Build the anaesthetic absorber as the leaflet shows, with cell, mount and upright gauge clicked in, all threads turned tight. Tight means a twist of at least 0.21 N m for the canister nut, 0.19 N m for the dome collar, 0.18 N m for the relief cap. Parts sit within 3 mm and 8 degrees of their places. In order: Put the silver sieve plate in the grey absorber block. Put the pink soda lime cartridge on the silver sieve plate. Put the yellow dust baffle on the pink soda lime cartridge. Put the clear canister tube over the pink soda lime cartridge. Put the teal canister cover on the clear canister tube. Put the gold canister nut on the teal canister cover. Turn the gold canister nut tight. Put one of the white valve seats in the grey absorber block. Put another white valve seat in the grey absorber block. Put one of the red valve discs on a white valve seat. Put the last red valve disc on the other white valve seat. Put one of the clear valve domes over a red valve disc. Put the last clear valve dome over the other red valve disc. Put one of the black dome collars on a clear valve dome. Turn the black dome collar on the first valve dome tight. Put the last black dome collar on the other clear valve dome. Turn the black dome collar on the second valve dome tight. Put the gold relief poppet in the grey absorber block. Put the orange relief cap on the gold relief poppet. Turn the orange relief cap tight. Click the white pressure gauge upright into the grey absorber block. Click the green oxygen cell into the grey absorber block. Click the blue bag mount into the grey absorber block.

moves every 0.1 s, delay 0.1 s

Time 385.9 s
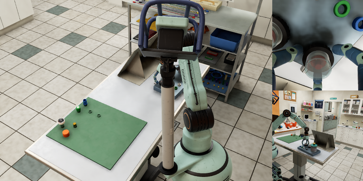C540 R549786619500600499452500412060t500462646i533519647m467519646e563671551

R500500500500467500500
hold
hold
hold
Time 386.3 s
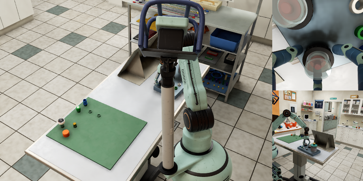C540 R549786619500600500500500400060t500462646i533519647m467519646e563671551

Rt500504500i496497500m504498500
hold
Rt500504500i495497500m504498500
R500500500500504500500t500504500i499500500m501499500
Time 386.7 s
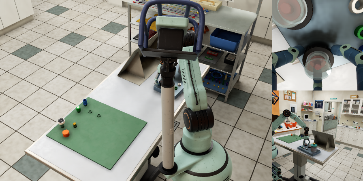C540 R549786619500600500500500400054t500466646i531517647m469518646e563671551

R500500500500523500500t500504500m499500500
R500500500500542500500t500502499i495497498m504497499
R500500499500550500500t500505498i488494496m510494497
R500500499500552500500t500510497i483491494m515491495
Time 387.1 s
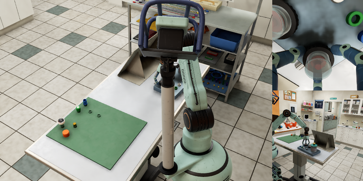C540 R549786619500600500459500409052t500467646i531517647m470517646e563671551

R500500500501552500500m514493496
R500500500501552500500i484493495
R499500500500552500500t500510497m513493496
R499500500500552500500
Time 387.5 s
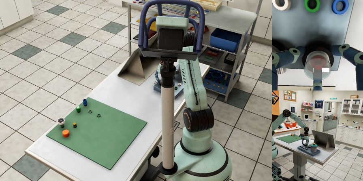C540 R549786619500600500407500463050t500467646i530516646m471516646e564670551

R499500500500552500500
R499500500500552500500
R500500501500553500500
R500500501500551500500
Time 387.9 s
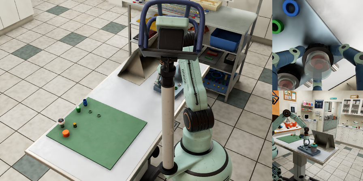C540 R549786619500600500408500540050t500467646i529516646m471516646e563671551

R499500501500553500500
R499500501500552500500
R500500501500552500500
R500500501501552499500
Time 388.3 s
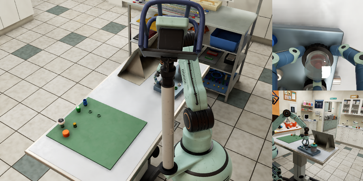C540 R549786619500600500463500593050t500467646i529516646m471516646e563671551

R500500501501552499500
R500500501500552500500m513495496
R500500501500552500500
R500500501501551500500
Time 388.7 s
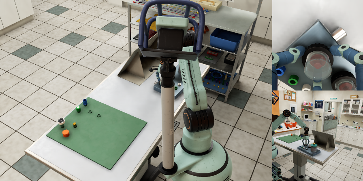C540 R549786618500600499539501592050t500467646i529516646m471516646e563671551

R500500501501552500500
R500500501500553500500
R500500501500553500500
R500500501500553499500
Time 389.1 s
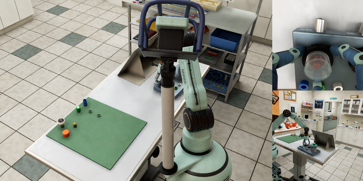C540 R549786619500600500593501538050t500467646i529516646m470516646e563671551

R500500500500552499500i486493496m514495496
R500500500501552500500
R500500500501552500500
R501500500500552500500
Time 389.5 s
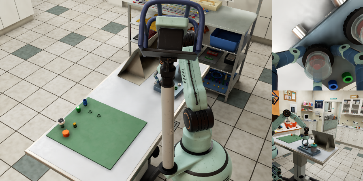C540 R549786619500600500593500462050t500468646i529516647m471517646e563671551

R501500501500553500500
R500500500500549499500
R500500500500530499500
R500500500500511500500
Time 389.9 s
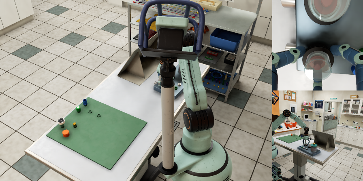C540 R549787619500600500544500410050t500468646i530516647m471517646e563671551

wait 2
Rt500507498i488494497m510495497
Rt500503499i496498499m504498499
R500500500500495500500t500499500i501500500m499501500
R500500500500476500500t500497500i503502500m497502500
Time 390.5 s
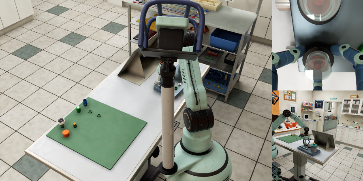C540 R549787619500600500541500409051t500467646i530516647m471517646e563671551

R500500500500456500500t500496500i503502500m497502500
R500500500499446500500
R500500500499444500500
R500500500500443501500t500499500
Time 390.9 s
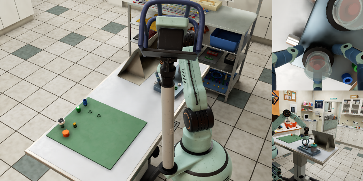C540 R549786619500600500582500443059t500463646i533518647m468519647e563671551

R501500500500444501500
R501500500500444500500
R500500500500444500500t500499500
R499500500499445500500
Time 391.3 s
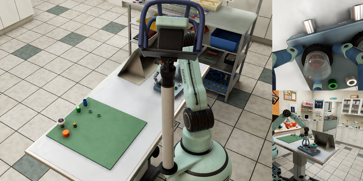C540 R549787619500600500597500524060t500463646i533519647m467519647e563671551

R500500500499445500500
R500500500500444500500
R500500500500444500500
R500500500499444500500
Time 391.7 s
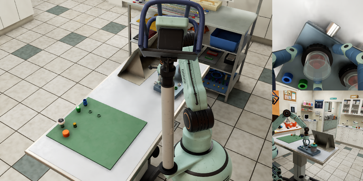C540 R549786619500600500548500588060t500462646i533519647m467519647e563671551

R500500500499445500500
R500500500499444501500
R500500500500445501500
R500500500500445500500
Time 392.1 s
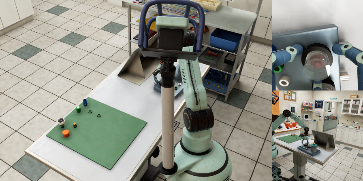C540 R549786619500600500466500594060t500462646i533519647m467519647e563671551

R500500500500444500500
R500500500500444500500
R500500500500444500500
R500500500500444500500
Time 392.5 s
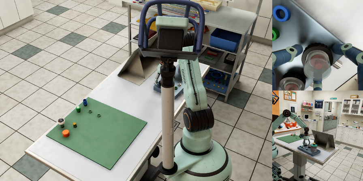C540 R549786619500600500408500539060t500462646i533519647m467519647e563671551

R500500500500444500500
R500500500500445500500
R500500500500445500500
R500500500500444500500
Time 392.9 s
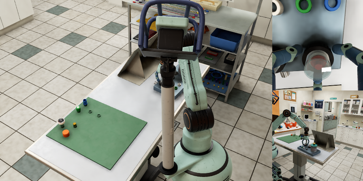C540 R549786619500600500409500457060t500462646i533519647m467519647e563671551

R500500500500443500500
R500500500500444500500
R500500500500448500500
R500500500500467500500
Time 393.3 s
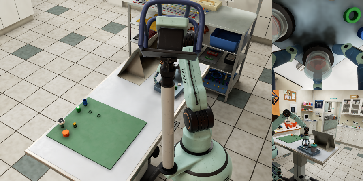C540 R549786619500600500471500404060t500462646i533519647m467519647e563671551

R500500500500488500500
hold
hold
Rt500504500i495497499m504497500
hold
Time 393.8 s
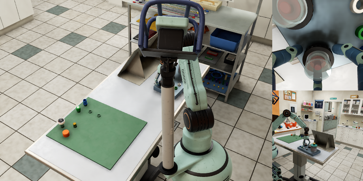C540 R549786619500600500500500400060t500462646i533519647m467519647e563671551

R500500500500501500500t500504501i495498500m504497500
R500500500500505500500t500504500i500501500m501500500
R500500500500522500500t500505500
R500500500500541500500t500502499i496498499m503498499
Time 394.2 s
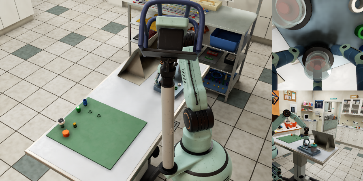C540 R549786619500600500497500400054t500466647i531517647m470518647e563671551

R500501500500550499500t500506498i489494497m509494497
R500501499500552499500t500510497i484491495m514491495
R500500500500553500500t500511497i484491495m514491495
R500500500500552500500
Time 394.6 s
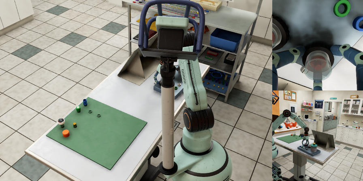C540 R549787619500600500435500424051t500467646i530516647m471517646e563671551

R500500500500552500500
R500500500500552500500
R500500500500552500500i485493495
R500500500500552500500
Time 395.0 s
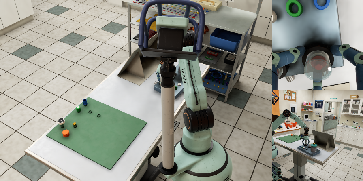C540 R549787619500600500400500493050t500467646i530516647m471516646e563671551

R500500500501552500500
R499500500501552500500
R499500500500552500500
R499500500500552500500
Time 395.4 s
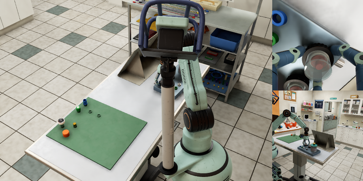C540 R549787619500600500424500564050t500467647i530516646m471516646e563671551

R499500501500552500500
R499500501500553500500
R500500501500553500500
R500500501501553499500m514494495
